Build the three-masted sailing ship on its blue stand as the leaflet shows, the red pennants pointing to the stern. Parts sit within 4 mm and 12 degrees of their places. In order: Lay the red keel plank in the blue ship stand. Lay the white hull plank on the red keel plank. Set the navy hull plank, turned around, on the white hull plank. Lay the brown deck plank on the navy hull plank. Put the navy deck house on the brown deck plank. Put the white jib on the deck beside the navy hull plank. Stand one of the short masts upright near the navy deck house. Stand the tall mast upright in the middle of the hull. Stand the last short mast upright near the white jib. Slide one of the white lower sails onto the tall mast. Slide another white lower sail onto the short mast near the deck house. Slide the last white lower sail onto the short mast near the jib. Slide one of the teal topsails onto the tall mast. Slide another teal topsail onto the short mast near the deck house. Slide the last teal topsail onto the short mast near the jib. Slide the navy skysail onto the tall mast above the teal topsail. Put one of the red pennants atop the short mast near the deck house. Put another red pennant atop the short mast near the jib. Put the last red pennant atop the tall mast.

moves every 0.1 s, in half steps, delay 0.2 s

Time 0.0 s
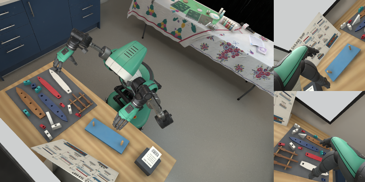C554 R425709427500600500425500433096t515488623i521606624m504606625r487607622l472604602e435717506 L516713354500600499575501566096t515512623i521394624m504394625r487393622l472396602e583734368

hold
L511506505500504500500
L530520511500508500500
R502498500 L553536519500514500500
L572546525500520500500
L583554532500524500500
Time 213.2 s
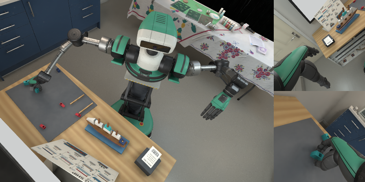C554 R363778428500600501407499538021t515529625i524564626m506565625r490540566l479539560e427697486 L637694370500600500569500572096t515512623i521394624m504394625r487393622l472396602e678687454

Rt501500500i500498499m500495500
Rt501505498i499496498m500499499
Rt501512497i499495498m500497498r500501498l500500498
Rt501517495i498493498m500496497r500500497
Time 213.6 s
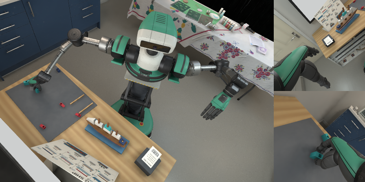C554 R363778428500600501407499538015t515530625i524559626m506560626r490540566l479539560e427697486 L637694371500600500569500572096t515512623i521394624m504394625r487393622l472396602e678687454

Ri498492497m500494497r500500497l501500497
R500496500t502515495i498491497m500493497r500500497
R500486500r500500497l501501498
R500474500r500500497l500500498
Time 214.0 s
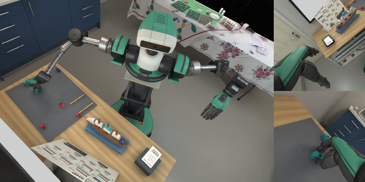C554 R363778428500600501407499538012t514533624i524559626m506561625r490540563l479539557e428697486 L637694370500600500569500572096t515512623i521394624m504394625r487393622l472396602e678687454

R500468500
R500472500r500501497l500500498
R500484502
R500494500r500501498l500501498
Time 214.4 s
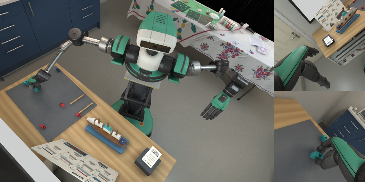C554 R363774428500600501407499538012t514533624i524559626m507561625r490540560l479539555e428696488 L637693371500600500569500572096t515512623i521394624m504394625r487393622l472396602e678687454

hold
Rr499501498l500501498
R502496499
R516482493497494497500
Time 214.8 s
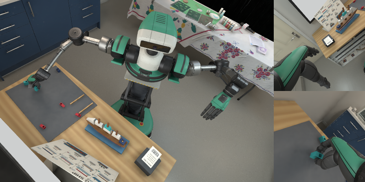C554 R363772428500600501407499538012t514533624i524559626m507561625r490541557l478541552e428696488 L637693370500600500569500572096t515512623i521394624m504394625r487393622l472396602e678687454

R532468485493488496500
R556460470489482493500
R576458456486476490500
R590460449486472490500e511506533
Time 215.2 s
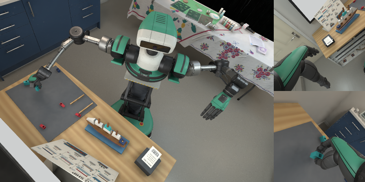C554 R369766425502600497405503531012t514533624i524559626m507561625r490542556l478541551e429696493 L637693371500600500569500572096t515512623i521394624m504394625r487393622l472396602e678687454

R594464448486472490500e512508529
R594466448488472491500e509506521
R594468448488470491500e505502512
R595468446489470493500e503502507
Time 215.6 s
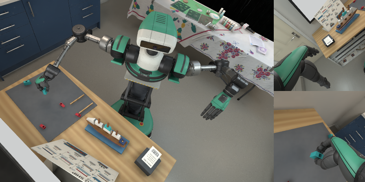C554 R388759414510599488401511511012t514533624i524559626m507561625r490542556l478541551e432697499 L637693371500600500569500572096t515512623i521394624m504394625r487393622l472396602e678687454

R595464444489472493500e499500498
R597466447491472494500e496500491
R595466446491472496500
R595466446493472496500
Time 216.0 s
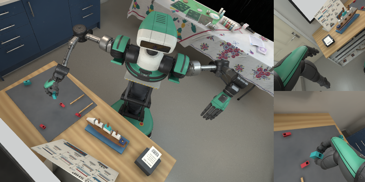C554 R408752402517597484402515490012t514533624i524559626m507561625r490542556l478541551e432697499 L637693371500600500569500572096t515512623i521394624m504394625r487393622l472396602e678687454

R595466446493472496500
R595466446494472499500
R595466446496472501500
R597466445496472501500
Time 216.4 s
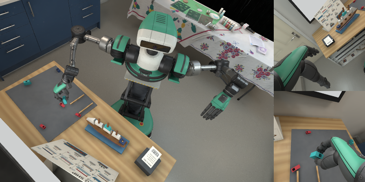C554 R428745391521596483406516470012t514533624i524559626m507561625r490542556l478541551e429696492 L637694370500600500569500572096t515512623i521394624m504394625r487393622l472396602e678687454

R597466445496474501500
R595466446498474501500
R597466447499474504500
R595464444499476504500
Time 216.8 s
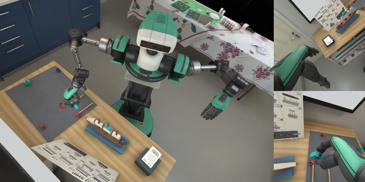C554 R447738380523596485413514452012t514533624i524559626m507561625r490542556l478541551e426693479 L637693371500600500569500572096t515512623i521394624m504394625r487393622l472396602e678687454

R597466445499476506500e503476402
R597466445501478506500e509468401
R597464445500478508500
R597464445500478510500
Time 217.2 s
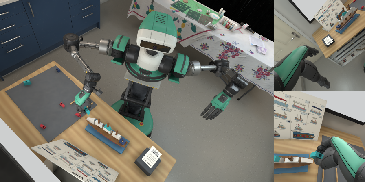C554 R467731369522597489422510438012t514533624i524559626m507561625r490542556l478541551e426689459 L637694370500600500569500572096t515512623i521394624m504394625r487393622l472396602e678687454

R597466447502480511500
R597466447502482511500e549464397
R597466445502482511500e561462399
R599466445501482513500e568464405
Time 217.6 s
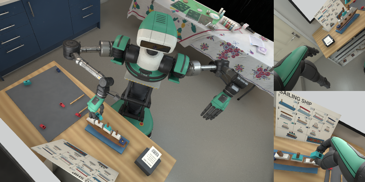C554 R487724357516599493431506428012t514533624i524559626m507561625r490542556l478541551e434682437 L637694370500600500569500572096t515512623i521394624m504394625r487393622l472396602e678687454

R599474447503484513500t503515495i499491497m499493497r500501500l500501500e575472409
R587502453503484515500e574482423
R571532459503486515500
R543546475
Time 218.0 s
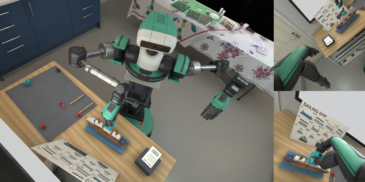C554 R504720347508600496439502421012t515533624i524559626m506561625r490542556l478542551e445677423 L637694370500600500569500572096t515512623i521394624m504394625r487393622l472396602e678687454

R517544490499496504500
R500528500
R500510502
hold
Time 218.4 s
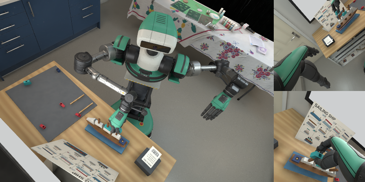C554 R512728343502600498444499417012t515533624i524559626m506560625r490543556l478542551e454678414 L637694370500600500569500572096t515512623i521394624m504394625r487393622l472396602e678687454

hold
R498500500
R496502501
R498508501
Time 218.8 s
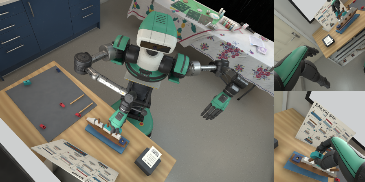C554 R512729343502600497444499417012t515533624i524559626m506560625r490543556l478542551e454679414 L637694370500600500569500572096t515512623i521394624m504394625r487393622l472396602e678687454

R500512500
R500518500
R500520500
R500516502
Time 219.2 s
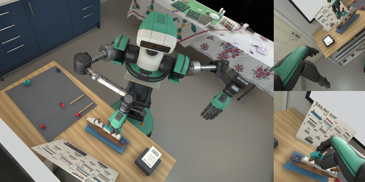C554 R511731343502600497444499417012t515533624i524559626m506560625r490543556l478542551e453680414 L637693370500600500569500572096t515512623i521394624m504394625r487393622l472396602e678687454

hold
hold
hold
R498510500
R498524500
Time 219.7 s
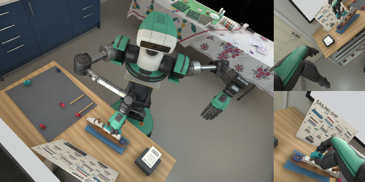C554 R511733343502600497444499417012t515533624i524559626m506560625r490543556l478542551e453681413 L637693370500600500569500572096t515512623i521394624m504394625r487393622l472396602e678687454

R498542500e500508498
R500550500e503516495
R500546500e503518495
R500538500e501516496
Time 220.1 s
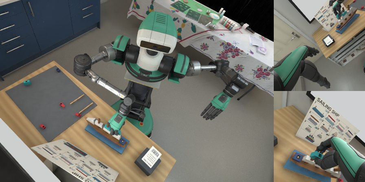C554 R511738343502600497444499417012t515533624i524559626m506560625r490543556l478542551e453682413 L637693370500600500569500572096t515512623i521394624m504394625r487393622l472396602e678687454

R500518500500500500500
R500508500
hold
hold
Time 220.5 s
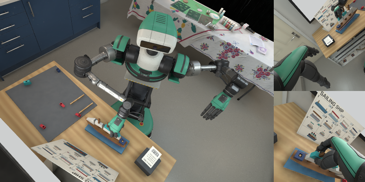C554 R511745343502600497444499417012t515532624i524559626m506560625r490543556l478542551e453685412 L637694370500600500569500572096t515512623i521394624m504394625r487393622l472396602e678687454

Rt502511497i499493498m500495498
Rt501504499i500498499m500498499
Rt500499500i500501500m500501500
Rt500499500
Rt500499500i500502500m500502500
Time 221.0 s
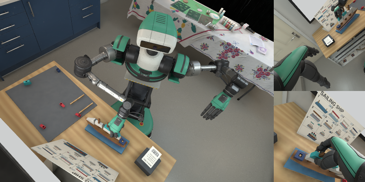C554 R511745343502600497444499417015t515530624i525560626m506562625r490543556l478542551e453685412 L637694370500600500569500572096t515512623i521394624m504394625r487393622l472396602e678687454

Rt500498500i500503500m500503500
Rt500495500i500507500m500506500r500499501l500499501
Ri499507500r500497503l500500503
Rr500498506l500499504
Rt500499500l501498506
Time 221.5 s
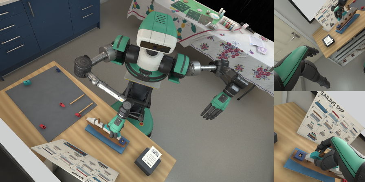C554 R511745343502600497444499417025t515526625i525566626m506567625r490541557l478541552e453685412 L637694370500600500569500572096t515512623i521394624m504394625r487393622l472396602e678687454

R500496502r500500503l501498503
R500476502i500499500r500500502l500500502
R500452500r500500502l500500502
R500428500r500500502
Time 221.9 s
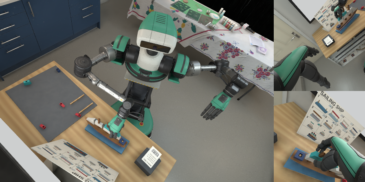C554 R511745343502600497444499417028t515525624i524568626m506568625r490540562l478540557e453685412 L637694370500600500569500572096t515512623i521394624m504394625r487393622l472396602e678687454

R493420504499504496500r500500502l501499502
R467424519497512487500r500500502
R436438534495520476500e440486562
R413470547496524472500
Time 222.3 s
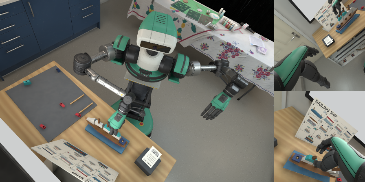C554 R509729344506600496441500420027t515525624i524567626m506568625r490540565l479539560e450680416 L637694370500600500569500572096t515512623i521394624m504394625r487393622l472396602e678687454

R401498555496526472500
R398520558498528475500
R398524558497530477500
R398526556499532477500
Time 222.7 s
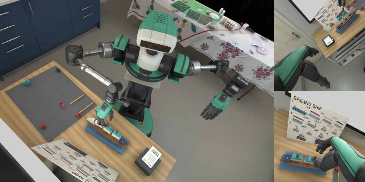C554 R493726353522597491429509430027t515525624i524567626m506568625r490540566l479539560e438682430 L637693371500600500569500572096t515512623i521394624m504394625r487393622l472396602e678687454

R398526556501534480500
R398526558500534482500
R398526558502536484500
R400524557501536486500
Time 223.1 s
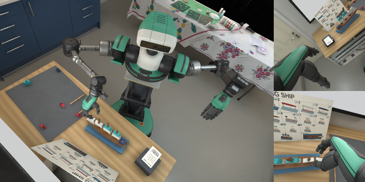C554 R473731365533593483417520447027t515525624i524567626m506568625r490540566l479539560e428689452 L637694370500600500569500572096t515512623i521394624m504394625r487393622l472396602e678687454

R400524557503536488500
R402524557503538488500
R402524557504538491500
R400524557504538493500
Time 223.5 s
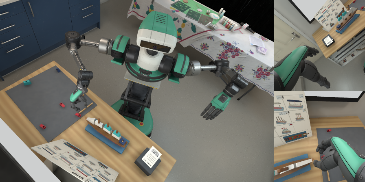C554 R450737378537589473408530474027t515525624i524567626m506568625r490540566l479539560e426693478 L637694370500600500569500572096t515512623i521394624m504394625r487393622l472396602e678687454

R400524557505538495500e514514561 Le500500500
R402524557505540497500
R403524555507540497500
R403526555506538499500
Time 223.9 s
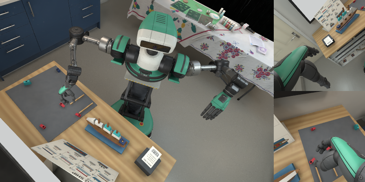C554 R429742390533588466406535500027t515525624i524567626m506568625r490540566l479539560e429696491 L637694371500600500569500572096t515512623i521394624m504394625r487393622l472396602e678687454

R403524555506538501500
R404524557507538504500
R405524556509538504500
R405524556509538506500e502508509
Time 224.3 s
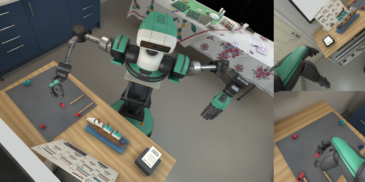C554 R409747401523590463410534527027t515525624i524567626m506568625r490540566l479539560e431696498 L637693371500600500569500572096t515512623i521394624m504394625r487393622l472396602e678687454

R403524555508538508500
R403522553508536508500
R405524554510536509500
R405524554510534511500
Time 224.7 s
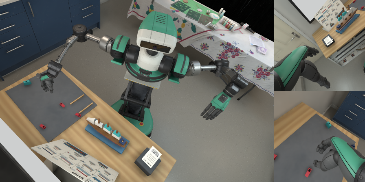C554 R389752413509593464419528552027t515525624i524567626m506568625r490540566l479539560e432696499 L637693371500600500569500572096t515512623i521394624m504394625r487393622l472396602e678687454

R405524554509534512500
R405524554509534514500
R405524554509532514500
R405524554508530516500
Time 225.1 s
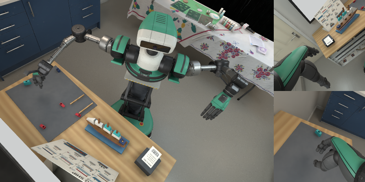C554 R371756423495595469430519569027t515525624i524567626m506568625r490540566l479539560e431696496 L637693371500600500569500572096t515512623i521394624m504394625r487393622l472396602e678687454

R406524552510530517500
R410530549508528516500
R420534543508526516500
R442536529507518514500
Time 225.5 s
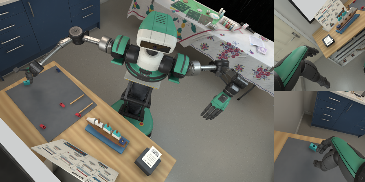C554 R351761435480595478446507584027t515525624i524567626m506568625r490540566l479539560e428695490 L637693371500600500569500572096t515512623i521394624m504394625r487393622l472396602e678687454

R468534515504512509500
R486520505
hold
hold
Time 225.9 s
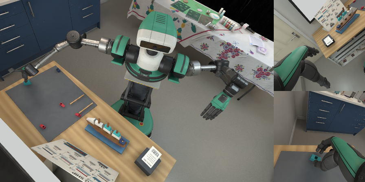C554 R340769441470594485456500590027t515525624i524567626m506568625r490540566l479539560e426697480 L637693370500600500569500572096t515512623i521394624m504394625r487393622l472396602e678687454

hold
R500514498501500502500
R500526498
R500534498
R500532500
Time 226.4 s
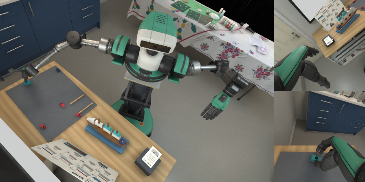C554 R340770441469594485456499590027t515525624i524567626m506568625r490540566l479539560e426698478 L637693371500600500569500572096t515512623i521394624m504394625r487393622l472396602e678687454

R500530500
R500524500
R502514500
hold
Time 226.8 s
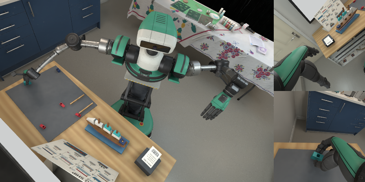C554 R340777441469594485456499590027t515525624i524567626m506568625r490540566l479539560e426699476 L637693371500600500569500572096t515512623i521394624m504394625r487393622l472396602e678687454

hold
hold
Rt500503500i500496500m500498500
Rt500506500i500494500m500496500
Ri500493500
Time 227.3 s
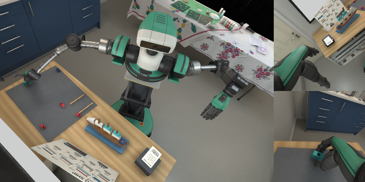C554 R340778441469594485456499590027t515525624i524567626m506568625r490540566l479539560e426699476 L637693371500600500569500572096t515512623i521394624m504394625r487393622l472396602e678687454

Rt500505500i500493499m500496500
Rt500505500i500493499m500496500
Rt501500500i500498500m500496501
Rt500500499m500495500
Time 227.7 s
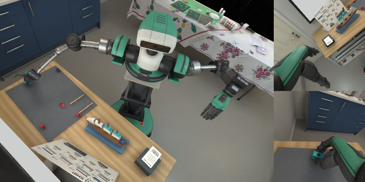C554 R340778441469594485456499590016t515531625i524560626m506563625r490540566l479539560e426699476 L637694371500600500569500572096t515512623i521394624m504394625r487393622l472396602e678687454

Rt501506498i499497499m500499499
Rt501513497i499494498m500498498r500501498l500500498
Rt501518495i498492497m500496497r500500497l501500497
R500498500m500494497r500500497
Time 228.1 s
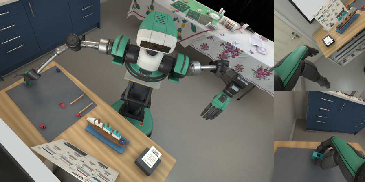C554 R340778441469594485456499590014t515531624i524559626m506561625r490540566l479539560e426699476 L637693370500600500569500572096t515512623i521394624m504394625r487393622l472396602e678687454

R500486500i498491497r500500497l501501497
R500474500t502515496r500500497
R500468500r500500497l500500498
R500472500r500500497l500500498
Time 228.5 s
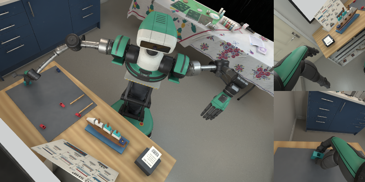C554 R340776441469594485456499590012t514533624i524559626m506561625r490540562l479540556e426698477 L637694370500600500569500572096t515512623i521394624m504394625r487393622l472396602e678687454

R500482502
Rr500501497l500501498
hold
hold
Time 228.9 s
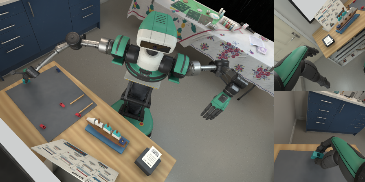C554 R340772441469594485456499590012t514533625i524559626m506561625r490540559l479540554e426698479 L637694371500600500569500572096t515512623i521394624m504394625r487393622l472396602e678687454

Rr500501499l500501498
R502498499500498500500
R514484491500490500500
R531470483500482500500r499501499
R556462470500474500500
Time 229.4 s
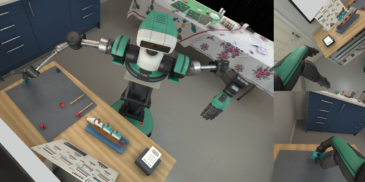C554 R341772440469594485454499589012t514533625i524559626m506561625r490542556l478541551e426698479 L637694370500600500569500572096t515512623i521394624m504394625r487393622l472396602e678687454

R578460459500466500500e515496565 Le500500500
R592462452500462500500e518500564
R596468449499460498500e518502554
R597470447499460498500
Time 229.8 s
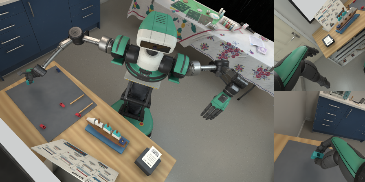C554 R356763432473594478435499576012t514533625i524559626m506561625r490542556l478541551e429696493 L637694371500600500569500572096t515512623i521394624m504394625r487393622l472396602e678687454

R595470446499460498500
R595468446500460498500
R597468447500458498500
R597470447499458498500
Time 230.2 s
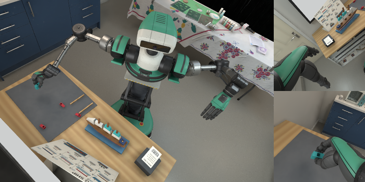C554 R375757421481594471417500555012t514533625i524559626m506561625r490542556l478541551e432695500 L637694371500600500569500572096t515512623i521394624m504394625r487393622l472396602e678687454

R594470448499460498500e507504516
R595468446498460500500e503506505
R595468446498460500500e500504498
R595470446499460498500
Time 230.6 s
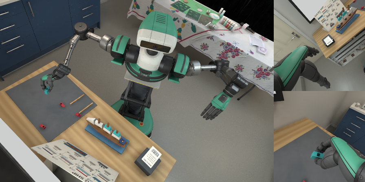C554 R395750409491594467404501529012t514533625i524559626m506561625r490542556l478541551e434695503 L637693371500600500569500572096t515512623i521394624m504394625r487393622l472396602e678687455

R595470446500460498500
R593466444500460500500
R595468446498460500500
R595468446499460498500
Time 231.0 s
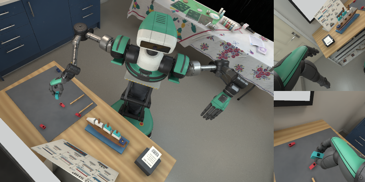C554 R415744398501594466400501501012t514533625i524559626m506561625r490542556l478541551e432695500 L637694370500600500569500572096t515512623i521394624m504394625r487393622l472396602e678687454

R595468446499460498500
R593468446499460498500
R595468446498460500500t503515495r500501500
R595468444498460500500
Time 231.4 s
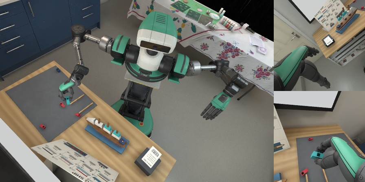C554 R433738388510594466403502477012t514533625i524559626m506561625r490542556l478541551e430695495 L637693371500600500569500572096t515512623i521394624m504394625r487393622l472396602e678687454

R595468444500460498500
R593468444500460498500
R593468444498460500500
R595468446498460500500e496486423
